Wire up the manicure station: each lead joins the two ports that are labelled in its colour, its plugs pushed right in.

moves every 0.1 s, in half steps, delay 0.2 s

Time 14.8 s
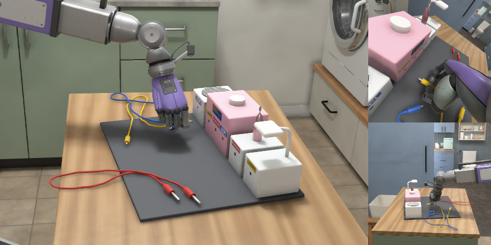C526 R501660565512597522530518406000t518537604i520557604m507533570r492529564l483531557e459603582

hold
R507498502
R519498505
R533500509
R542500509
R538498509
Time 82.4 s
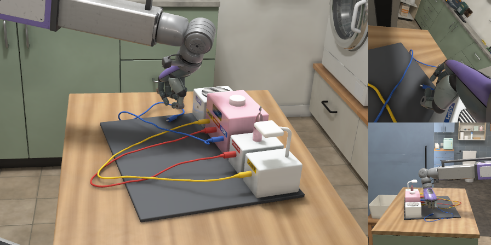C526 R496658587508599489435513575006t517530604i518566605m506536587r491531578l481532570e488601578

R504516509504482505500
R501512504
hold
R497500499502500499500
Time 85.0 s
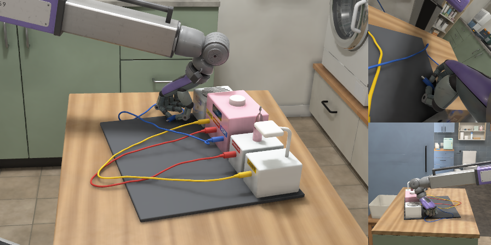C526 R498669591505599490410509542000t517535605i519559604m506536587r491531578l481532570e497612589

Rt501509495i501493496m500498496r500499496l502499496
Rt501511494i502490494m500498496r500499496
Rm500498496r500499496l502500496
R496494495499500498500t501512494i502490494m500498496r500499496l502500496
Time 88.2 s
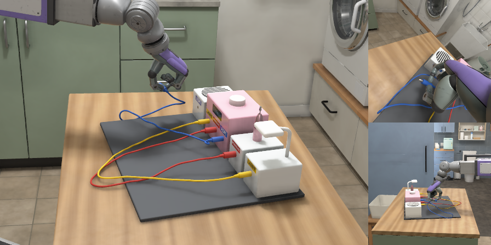C526 R490645583479598503595519523000t518537604i523556603m507533570r492529564l483531556e451589576

R495500498499562498500t504512491i498490494
R495502498500562500500
R494506496500562500500
R496510495497562499500i501491496
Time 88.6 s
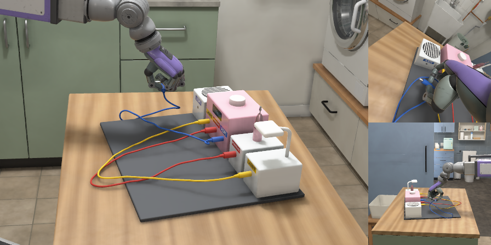C526 R489646583482598510597519485000t519537604i520557603m507533570r492529564l483531556e446590582

R495516498497564499500
R495518498500562500500
R495522498500562500500
R495522498498562501500
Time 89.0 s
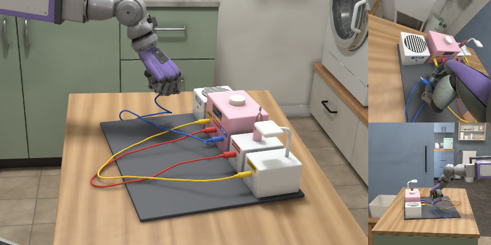C526 R489649583489598517581519444000t520537604i520557604m507533570r492529564l483531556e445592589

R496522500498562501500
R497522499498562501500
R503524501500552500500
R510526503500538500500
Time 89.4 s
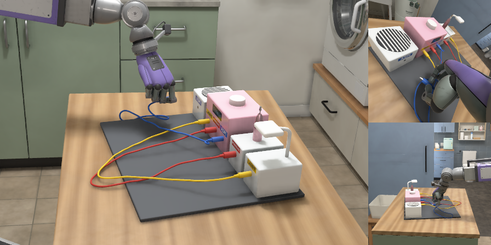C526 R489654583497598519548518414000t520537604i520557604m507533570r492529564l483531556e448596595

R512524504500524500500
R512520504498512501500
R509512501
R504504500
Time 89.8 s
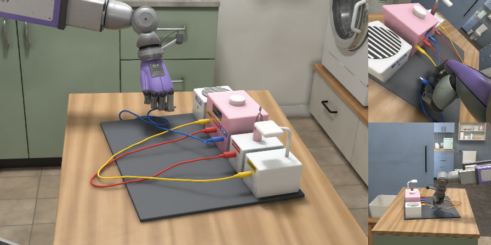C526 R491659583501598519530518406000t520537604i520557604m507533570r492529564l483531556e454601598

hold
hold
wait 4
R507500502501498497500
R517500504503498497500
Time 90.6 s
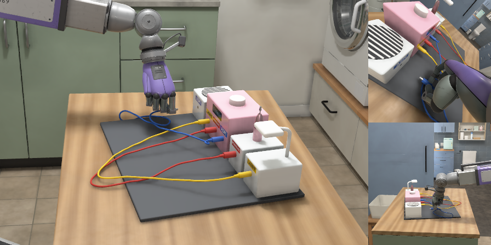C526 R492660584501598519530517406000t520537604i520557604m507533570r492529564l483531556e454602599

R529500508504496494500
R540500510503494490500
R544502513503494490500
R541502512503496492500
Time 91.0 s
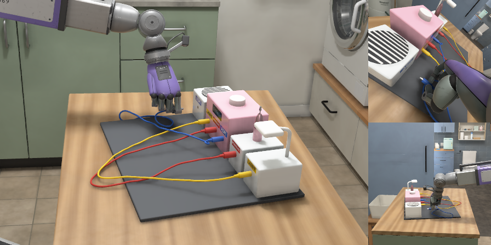C526 R498660585505598521533518407000t520537604i520557604m507533570r492529564l483531556e458602599

R531500509502496495500
R522498507
R512498504
R505498502501500497500
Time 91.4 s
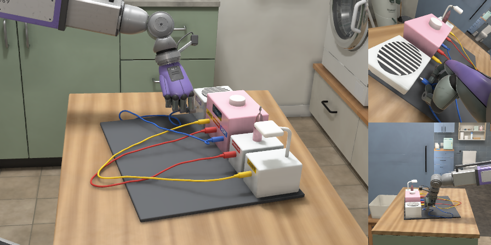C526 R505661588507597522536518409000t520537604i520557604m507533570r492529564l483531556e463603600

hold
Rt501512491i501490494
hold
hold
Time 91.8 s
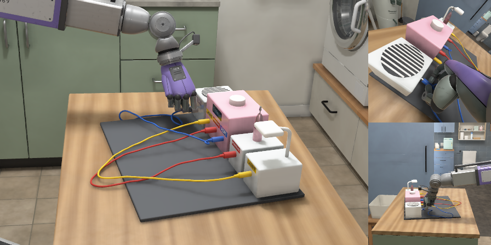C526 R506660588508597522536518409000t520537604i522557604m507533570r492529564l483531556e463603600

Ri497489492
R501498504
hold
Ri501492496
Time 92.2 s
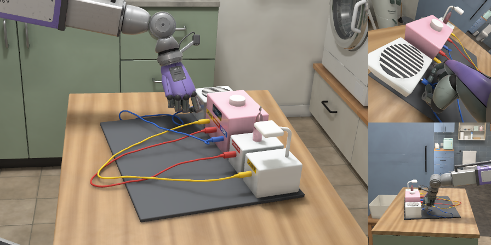C526 R506661588508597523536518409000t519537604i519556603m507533570r492529564l483531556e463603600

hold
hold
R495498498
R492500497
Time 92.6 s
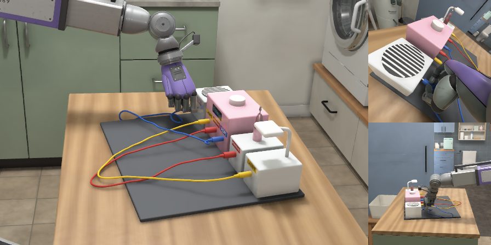C526 R506660588509597522537518409000t519537604i520557603m507533570r492529564l483531556e463603600

R492502497
R496504495
R501502497
R504500499
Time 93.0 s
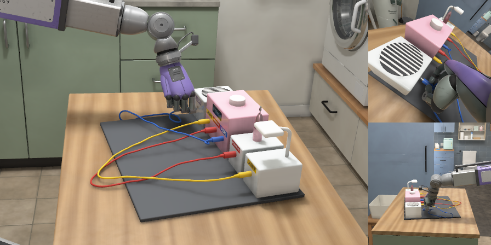C526 R505661587508597522537518409000t519537604i520557603m507533570r492529564l483531556e462603600

R504500500
hold
R502498499
hold
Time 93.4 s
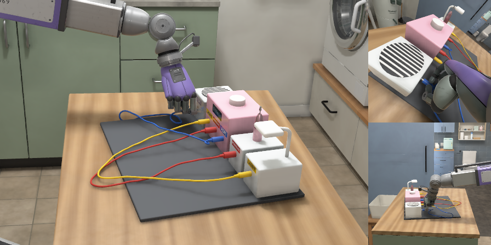C526 R506661587508597522537518409000t519538604i520557603m507533570r492529564l483531556e463604600

hold
hold
Rt502513490i502490495l500500501
R505494502500510500500t503519485i503485490
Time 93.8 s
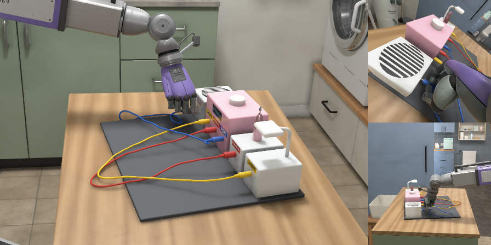C526 R506661587508597522537518409000t519538604i520557603m507533570r492529564l483531556e463604599

R509486507500520500500t502519485i501484489
R509486507512518504500t503521484i500482487
R506494500525508510500i503483489
R505500496535502512500
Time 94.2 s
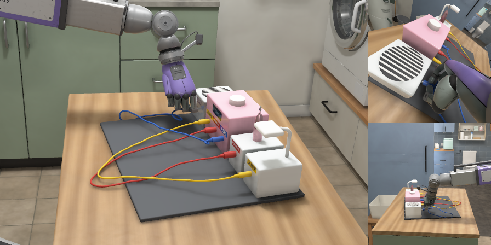C526 R506659588509596527527523406000t516538604i519557604m507533570r492529564l483531556e466602600

R506500498537500513500t505521483
R506500498538500511500
R508500499537500512500
R506500500515500505500
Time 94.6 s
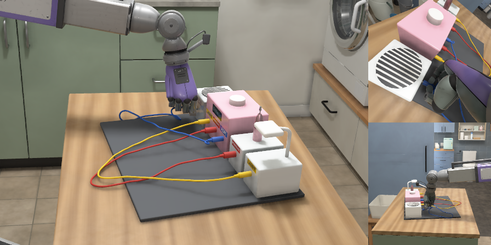C526 R506659589502588548523546414000t517538604i519557604m507533570r492529564l483531556e470600589

R506498504485500495500
R505498507468500489500
R505500507463500488500
R506500504463500488500
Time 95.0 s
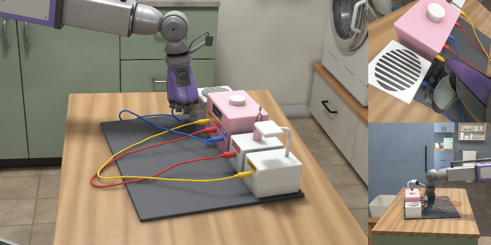C526 R507659588503590544524542413000t517538604i519557604m507533570r492529564l483531556e470599591

R506500504463500487500
R506500504463498487500
R506502504463500488500
R506502504485500495500
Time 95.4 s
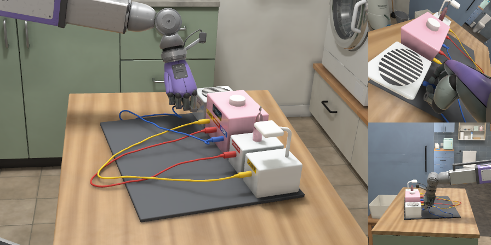C526 R507659588511597520527516405000t517538604i519557605m507533570r492529564l483531556e466602602

R507502502515500505500
R506502498532500511500
R506500498538500511500t503520486i505481484
R506500498538500511500
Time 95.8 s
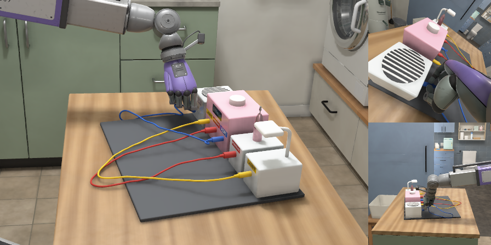C526 R507659588509597523526520406000t517538604i519557605m507533570r492529564l483531556e467602601

R506500498538500511500
R506500498537500512500
R506500498537500512500
R504498500526500507500
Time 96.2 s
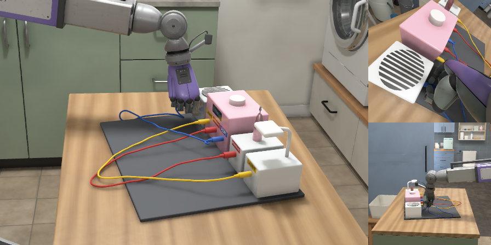C526 R508659589502588547523546414000t516538605i519557604m507533570r492529564l483531556e472600590

hold
hold
hold
hold
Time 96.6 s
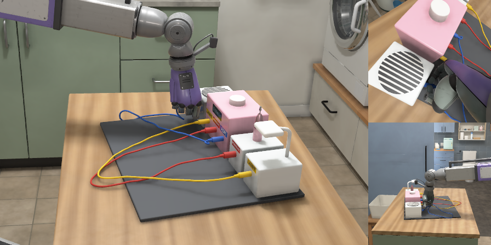C526 R508659589500582557522556420000t516538605i519557604m507533570r492529564l483531556e474600585

R503498501496500500500
R505498502483500494500
R506498504470500490500
R504498505463500488500
R501500504463500487500
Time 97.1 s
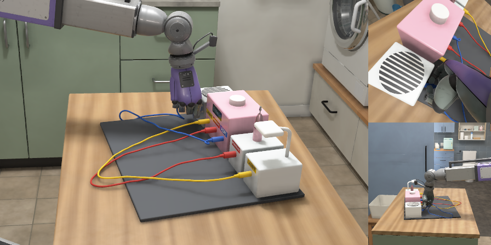C526 R509659589502588547523546414000t515538605i519557604m507533570r492529564l483531556e473599590

R501500504463500487500
R503500503463500487500
R503500503463500487500
R503500503473500491500
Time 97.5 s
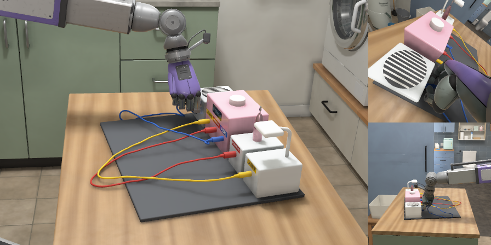C526 R509659589510597523526519406000t515538605i519557604m507533570r492529564l483531556e468602602

R504498500500500500500
R506500498524500508500
R505500496536500510500
R504500499538500511500
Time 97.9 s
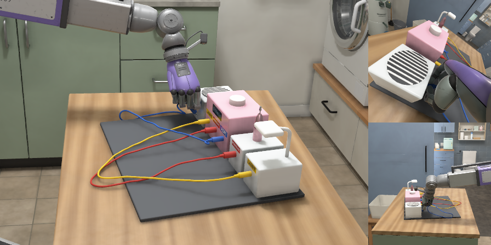C526 R510659589511598519527516405000t515537605i519556604m507533570r492529564l483531556e469603603

R503498497538500511500t504516489i503487489
R505498496537500512500
R497498499488500496500
R494498500t504516488i503486488
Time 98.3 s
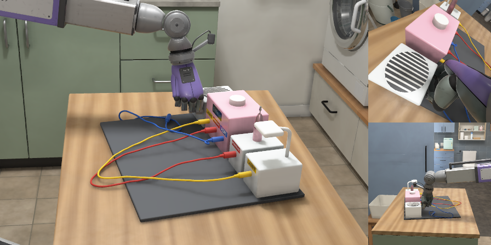C526 R511660590503589545524543413000t516543602i520551601m507533570r492529564l483531556e474600592

hold
hold
Rt505515489i504487488
R495498498497500499500t504512490i503489489m500500501r499500500l500500502
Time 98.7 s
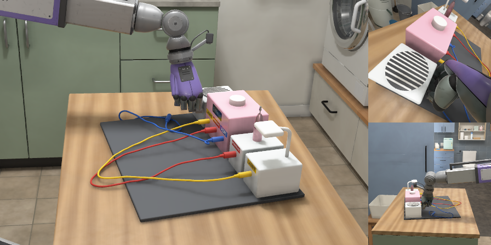C526 R510660590507594534525531409000t515544602i520551601m507533570r492529564l483531556e471601597

R488496496492502495500t503503496i502499496m500501504r499500503l500500506
R476494494486500491500t501490502i499512502m500500510r499500506l500501510
R464494490479494484500t501484504i499518505m500502513r500502511
R460496492476484481500t500486503i497515505m499502511r500502508
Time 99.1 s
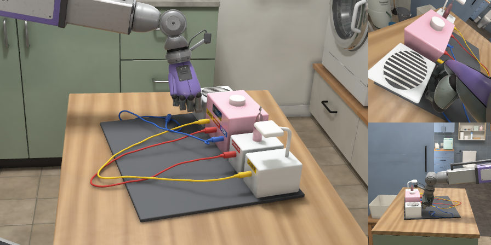C526 R507659588511596527527523407000t516539602i522557601m507533577r492529570l482531563e467601599

R463498493478470481500t500492501i498507502m499503508r500502506
R470500494481456484500l500501505
R473502496483448485500t501500500i499499500
R475502497485444482500
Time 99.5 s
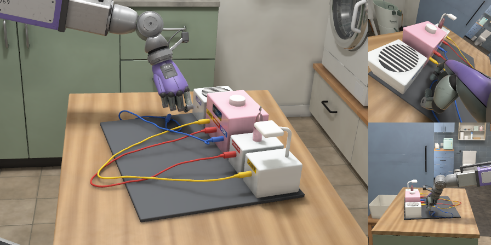C526 R500659587518597516551504414009t517528604i519568605m506536587r492531578l483532568e451604600

R475502497486444482500
R475504497490444480500t500501500
R481504496494452483500i499499500
R492502495498472490500
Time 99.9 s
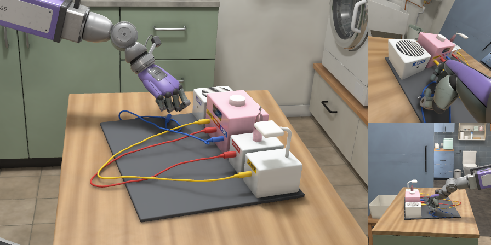C526 R496660587523596515578491438008t517529604i518567605m506536587r492532578l482532570e437609594

R499500496500490496500
hold
hold
R497502499503494503500t500501500
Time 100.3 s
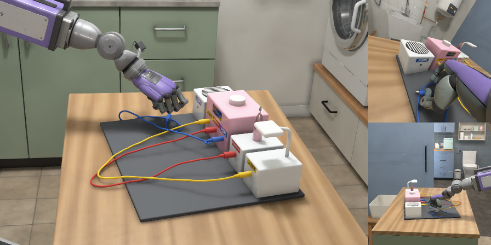C526 R496660586526595517585486449007t517529604i518567605m506536587r492532578l482532570e433610590

R497504497507484508500
R495510493511470513500
R493512494515458516500
R494518496515456516500
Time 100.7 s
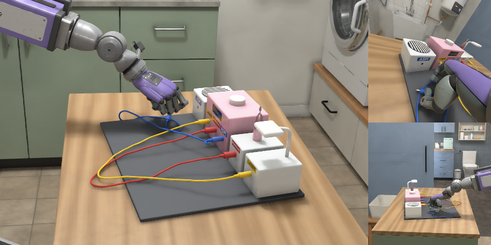C526 R495662586518595523591493458006t517530604i518567605m506536587r492532579l482532570e435610585

R494520496512460515500
R496524495507472508500
R497524497505486502500
R497520499
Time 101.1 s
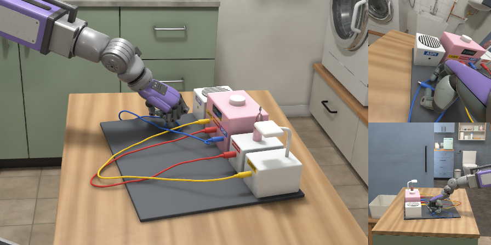C526 R493667586502594534599504485006t517530604i518567605m506536587r492532579l482532570e441612575

R498510501500498500500
hold
hold
R499502503
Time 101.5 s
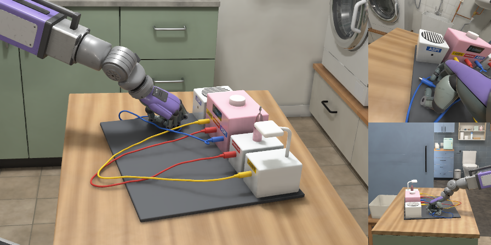C526 R493669586501594534599504486006t517530604i518567604m506536587r492532579l482532570e441614574

R500502504t500501500
Rt500504500i500497500
hold
hold
Rt500502500i500497500
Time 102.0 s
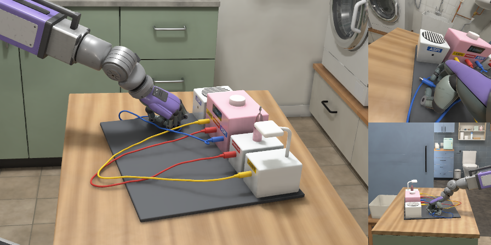C526 R493669586501594534599504486003t517532604i518565604m506536587r492532579l482532570e441614574

Rt500502500
Ri500497500
Rt500502500i500497500
Rt500502500i500497500
Rt500503500i500496500
